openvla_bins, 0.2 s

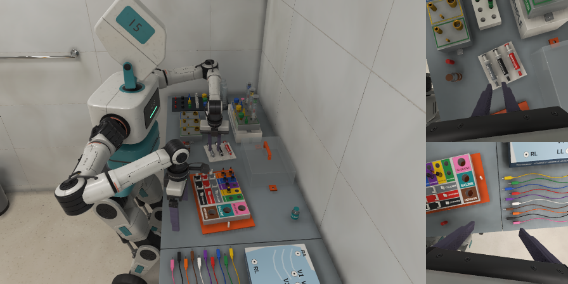R -112 240 1088, -2 82 58, -13 57 -81, 128. L 6 28 1547, -1 69 73, 100 3 -2, 28. Base. Camera 994, 2 -82 -58

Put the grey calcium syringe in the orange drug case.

128 128 128 128 128 128 255 121 121 153 129 98 108 56 128 128 128
